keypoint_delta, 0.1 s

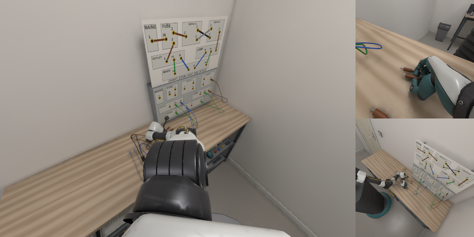R 1 747 560, 34 85 41, 77 0 -64, 0, tips 17 36 106, 20 57 108, 7 43 72, -10 40 64, -21 39 57. Base. Head -84 43. Camera 749, 0 68 73, 100 0 0

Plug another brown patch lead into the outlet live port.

R500487500497499504504499498t502512494i501488493m500500497r500500497l501501497 B500500500 E501500
